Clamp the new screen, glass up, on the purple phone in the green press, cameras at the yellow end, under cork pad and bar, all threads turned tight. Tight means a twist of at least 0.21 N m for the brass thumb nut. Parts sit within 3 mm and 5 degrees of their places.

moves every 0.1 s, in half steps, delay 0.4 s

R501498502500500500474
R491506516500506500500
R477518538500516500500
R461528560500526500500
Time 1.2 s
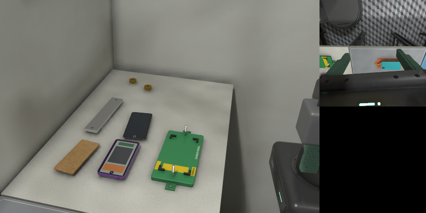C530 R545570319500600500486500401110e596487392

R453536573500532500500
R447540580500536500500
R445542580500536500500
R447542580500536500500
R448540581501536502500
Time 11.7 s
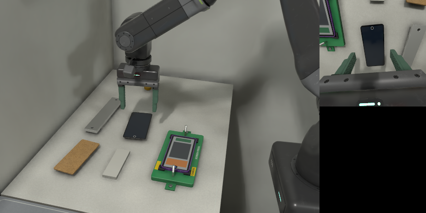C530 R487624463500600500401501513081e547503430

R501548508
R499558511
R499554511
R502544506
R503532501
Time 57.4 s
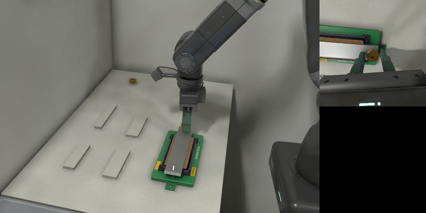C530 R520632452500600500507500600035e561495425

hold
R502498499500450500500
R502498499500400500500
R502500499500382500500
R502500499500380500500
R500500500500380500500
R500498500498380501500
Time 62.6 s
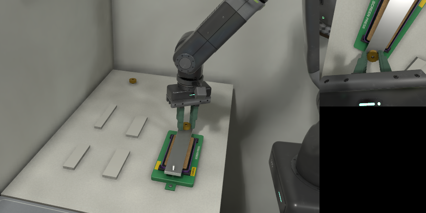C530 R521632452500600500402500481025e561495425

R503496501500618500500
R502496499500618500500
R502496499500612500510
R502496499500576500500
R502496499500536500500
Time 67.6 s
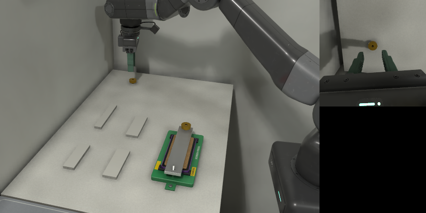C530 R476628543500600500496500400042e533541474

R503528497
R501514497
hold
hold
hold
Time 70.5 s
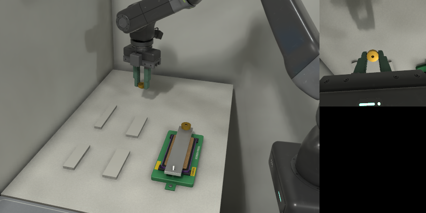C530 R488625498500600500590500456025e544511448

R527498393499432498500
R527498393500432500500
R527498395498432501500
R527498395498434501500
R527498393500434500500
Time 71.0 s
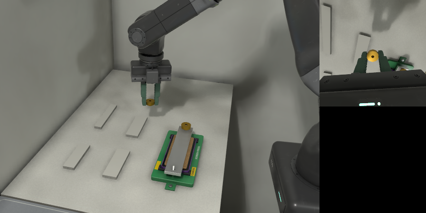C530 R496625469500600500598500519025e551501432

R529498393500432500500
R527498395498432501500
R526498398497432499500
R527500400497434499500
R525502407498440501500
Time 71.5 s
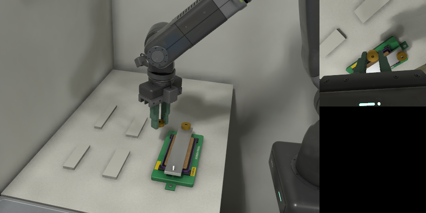C530 R502625440500600501567499574025e558495418

R516512435500460500500
R507520466500480500500
R502516489498492501500
R501506497
hold
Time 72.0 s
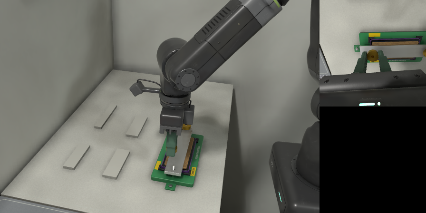C530 R509625413500600500512500599025e565493406

hold
hold
hold
R501500502
R501500504
hold
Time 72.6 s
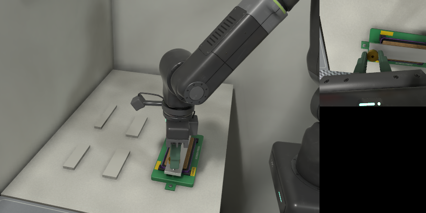C530 R510628408500600500502500600025e563494404

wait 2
R503506501
R500512500
R500516500
R500514500
R503508501
hold
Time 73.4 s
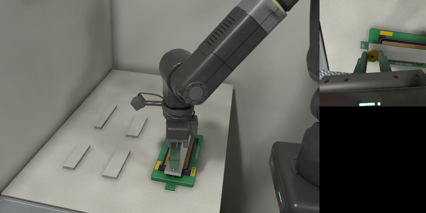C530 R510629408500600500502500600025e563494404

hold
R502502499500548500500
R502502499500598500500
R503502501500618500500
R503502501500620500500
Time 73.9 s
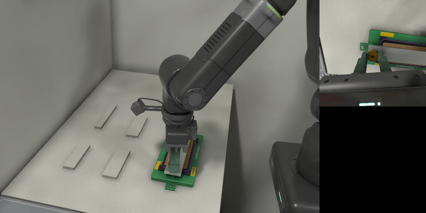C530 R510632408500600500502500600025e560495403

R503502501500622500500
R503500501500622500500
R503500501500620500500
R503500501500620500500
R503500501500620500500
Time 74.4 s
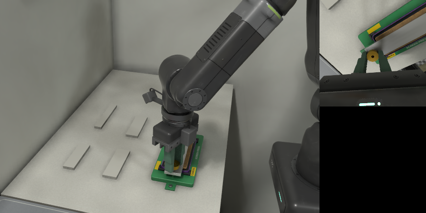C530 R510632408500600500572500569025e560495403

R503500501500620500500
R503500501500620500500
R503500501500620500500
R503500501500618500500
R503500501500618500500
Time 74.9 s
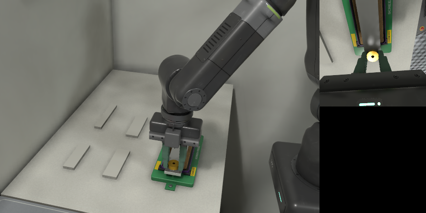C530 R510632408500600500593500465025e560495403

R503500501500620500500
R503500501500620500500
R503500501500620500500
R503500501500620500500
R503500501500618500500
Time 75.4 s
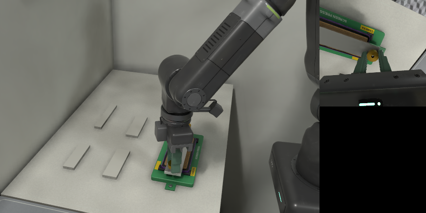C530 R510632408500600500510500400025e560495403

R502500499500618500500
R502500499500620500500
R502500499500620500500
R502500499500620500500
R502500499500620500500
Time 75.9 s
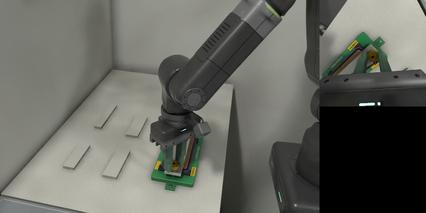C530 R510632409500600500415500447025e560495403

R502500499500618500500
R502500499500612500510
R502500499500576500500
R502500499500536500500
hold
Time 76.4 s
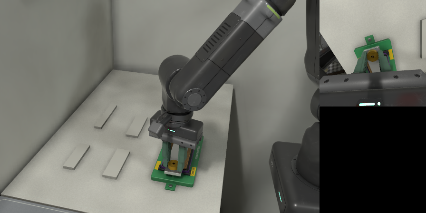C530 R510632409500600500416500554025e560495403

R501498502500502500500
hold
hold
hold
hold
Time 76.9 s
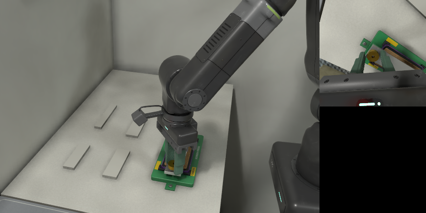C530 R510632408500600500459500591035e560495403

R502500499500450500500
R502500499500400500500
R503500501500382500500
R503498501500382500500
R502498499500382500500
R500498500500380500500
R501500502500380500500
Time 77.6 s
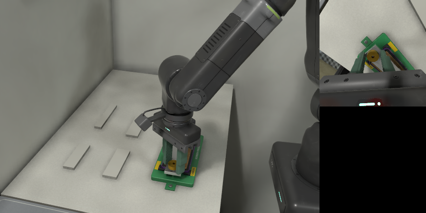C530 R510632408500600500430500571035e560495403

R503500501500380500500
R502500499500380500500
R502498499500380500500
R500498500500382500500
R501498502500382500500
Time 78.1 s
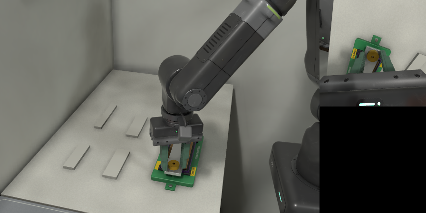C530 R510632408500600500405500468035e560495403

R503498501500380500500
R503498501500380500500
R502498499500380500500
R500500500500380500500
R501500502500380500500
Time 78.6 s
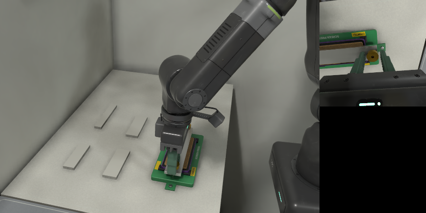C530 R510632408500600500487500401035e560495403

R503498501500382500500
R503498501500382500500
R502500499500380500500
R500500500500380500500
R502498499500380500500
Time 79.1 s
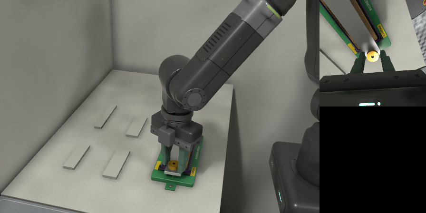C530 R510632408500600500584500445035e560495403

R503498501500380500500
R503500501500380500500
R501500502500382500500
R502498499500388500475
R502498499500424500500
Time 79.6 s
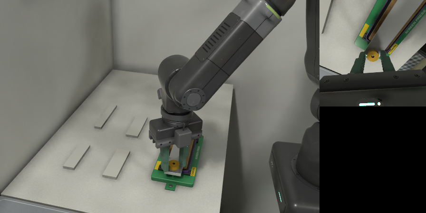C530 R510632408500600500586500551035e560495403

R503500501498472501500
R501500502498538501500
R501500502500592500500
R501500502502616499500
R503500501500620500500
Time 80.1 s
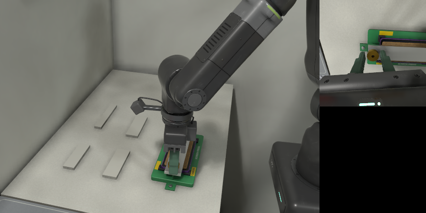C530 R510632408500600501505499600035e560495403

R503498501501620502500
R503498501502620499500
R503498501500620500500
R503498501500620500500
R503498501500620500500
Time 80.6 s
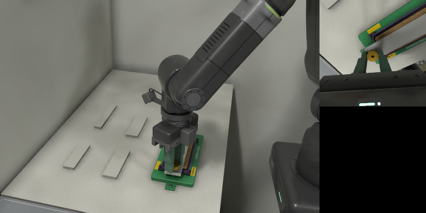C530 R510632408500600500572500569025e560495403

R503498501500620500500
R503498501500620500500
R503498501500620500500
R503498501500620500500
R503498501500620500500
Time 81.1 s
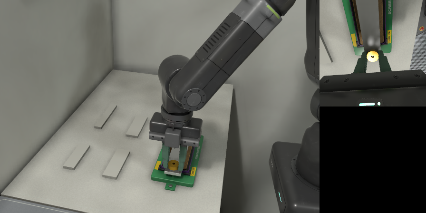C530 R510632408500600500594500465025e560495403

R503498501500618500500
R503498501500618500500
R503498501500620500500
R503498501500620500500
R503498501500620500500
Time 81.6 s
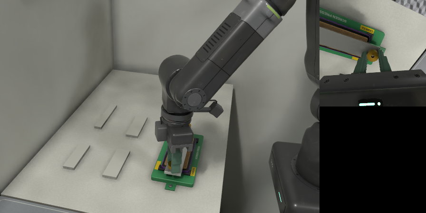C530 R510632408500600500509500400025e560495403

R503498501500620500500
R503498501500620500500
R503498501500620500500
R502498499500620500500
R502498499500620500500
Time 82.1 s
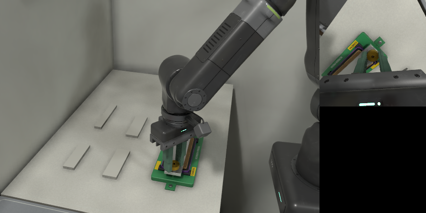C530 R510632408500600500415500448025e560495403

R503498501500620500500
R503498501500612500510
R503498501500576500500
R503498501500536500500
R503498501500512500500
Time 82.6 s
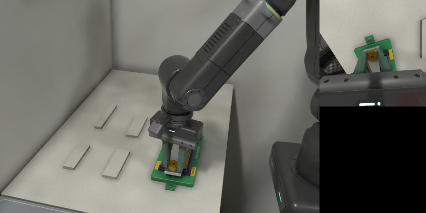C530 R510632408500600500416500554025e560495403

hold
R502498499
hold
hold
hold
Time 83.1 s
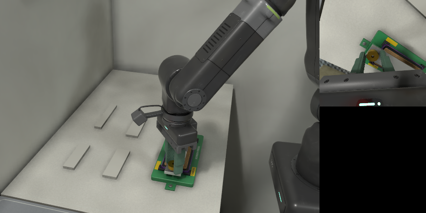C530 R510632409500600500460500592035e560495403

R501498502500450500500
R501498502500400500500
R502500499500382500500
R502500499500382500500
R503500501500380500500
R501498502498380501500
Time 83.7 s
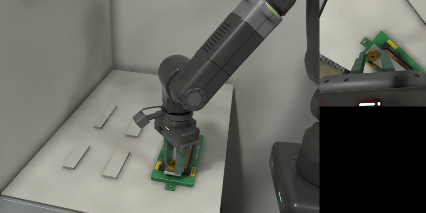C530 R510632409500600500438500579035e560495403

R500498500500380500500
R502498499500380500500
R502500499500380500500
R503500501500380500500
R503500501500380500500
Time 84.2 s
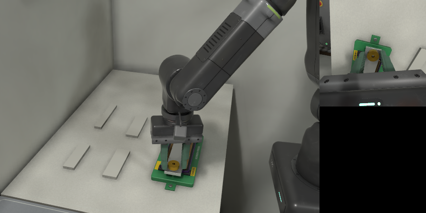C530 R510632409500600500402500480035e560495403

R501498502500380500500
R500498500500380500500
R502500499500380500500
R502502499500380500500
R503500501500382500500
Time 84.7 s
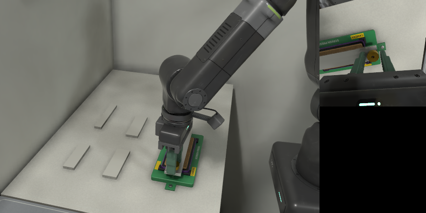C530 R510632408500600500476500403035e560495403

R501498502500382500500
R501498502500380500500
R502500499500380500500
R502500499500380500500
R503498501500380500500
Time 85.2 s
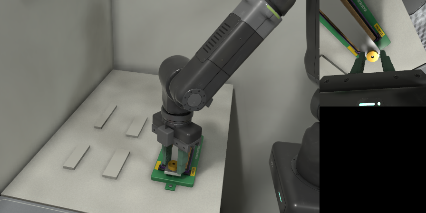C530 R510632408500600500577500436035e560495403

R503498501500380500500
R503500501500380500500
R500500500500380500500
R500498500500380500500
R502498499498388501475
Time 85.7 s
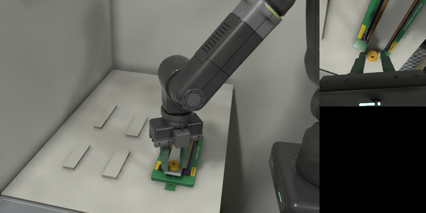C530 R510632408500600500591500541035e560495403

R503500501498424501500
R503500501500472500500
R503498501500538500500
R503498501500592500500
R503498501500616500500
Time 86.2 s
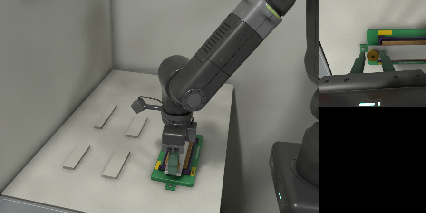C530 R510632408500600500509500600035e560495403

R503498501500620500500
R503498501502620499500
R503498501502620499500
R503498501500620500500
R503498501500620500500
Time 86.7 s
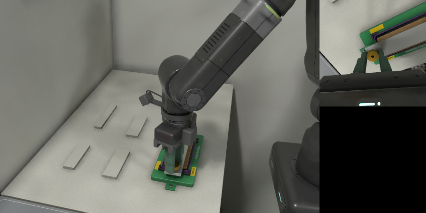C530 R510632408500600500564500577027e560495403

R503498501500620500500
R503498501500620500500
R503498501500620500500
R503498501500620500500
R503498501500620500500
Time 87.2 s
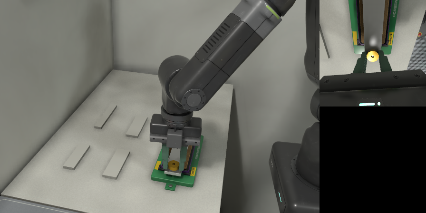C530 R510632408500600500597500476027e560495403

R503498501500620500500
R503498501500618500500
R503498501500618500500
R504498501500620500500
R504498501500620500500
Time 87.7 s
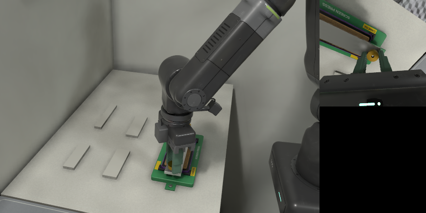C530 R510632408500600500521500402027e560495403

R504498501500620500500
R502498499500620500500
R502498499500620500500
R502498499500620500500
R502498499500620500500
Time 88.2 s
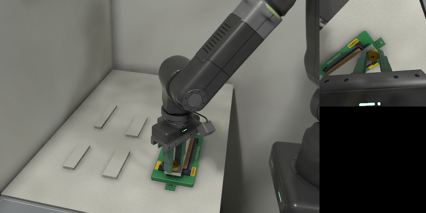C530 R510632409499600500422500438027e560495403

R502498499500620500500
R502498499500620500500
R502498499500612500510
R502498499500576500508
R502496499500536500500
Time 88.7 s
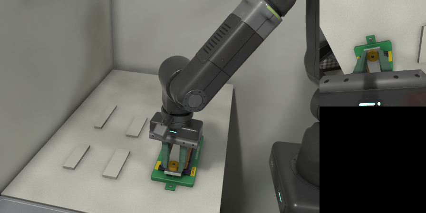C530 R510632409500600500410500544027e560495403

hold
hold
R503500501500500500500
hold
hold
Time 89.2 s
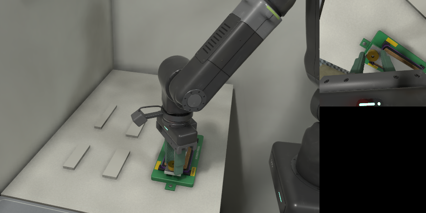C530 R510632408500600500459500591037e559495403

hold
R500500500498450501500
R500498500498400501500
R503498501500382500500
R503498501500382500500
R503500501500380500500
R500500500500380500500
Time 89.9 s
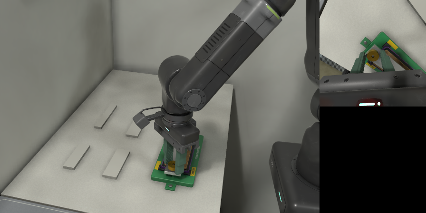C530 R510632408500600500438500578035e560495403

R502500499500380500500
R502498499500380500500
R503498501500380500500
R501498502500380500500
R501500502500382500500
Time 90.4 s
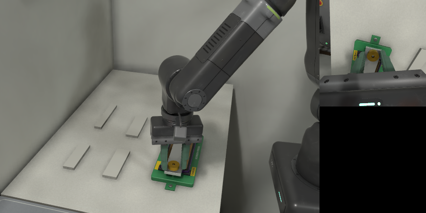C530 R510632408500600500402500479035e560495403

R500500500500382500500
R502500499500380500500
R502500499500380500500
R503500501499380498500
R501500502500380500500
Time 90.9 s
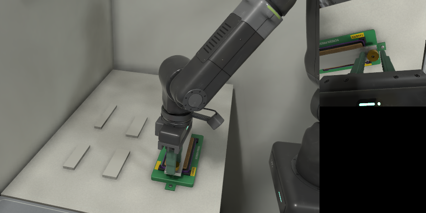C530 R510632409500600500476500403035e560495403

R501500502500380500500
R502498499500380500500
R502498499500380500500
R503498501500380500500
R503500501500382500500
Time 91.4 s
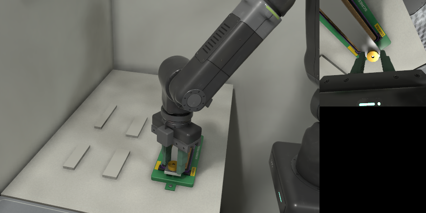C530 R510632409500600500577500436035e559495403

R500500500500382500500
R500500500500380500500
R503498501500380500500
R503498501500380500500
R502498499500388500475
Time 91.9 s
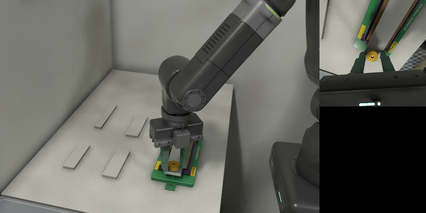C530 R510632408500600500591500541035e559495403

R500500500498424501500
R501500502498472501500
R503498501500538500500
R502498499500592500500
R503498501500616500500
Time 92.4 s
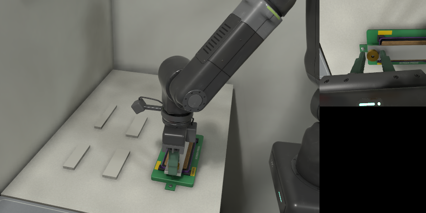C530 R510632408500600500509500600035e559495403

R503498501500620500500
R503498501500620500500
R503498501500620500500
R503498501500620500500
R503498501500620500500
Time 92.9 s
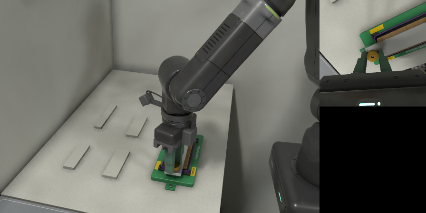C530 R510632408500600500564500577027e559495403

R503498501500620500500
R503498501500620500500
R503498501500620500500
R503498501500618500500
R503498501500618500500
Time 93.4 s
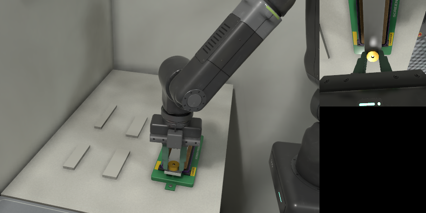C530 R510632408500600500597500476027e559495403

R503498501500620500500
R503498501500620500500
R503498501500620500500
R503498501500620500500
R503498501500620500500
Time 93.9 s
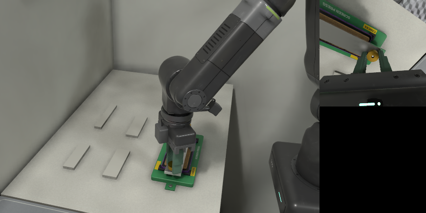C530 R510632408500600500522500402027e559495403

R503498501500620500500
R503498501500620500500
R503498501500620500500
R503498501500620500500
R503496501500620500500
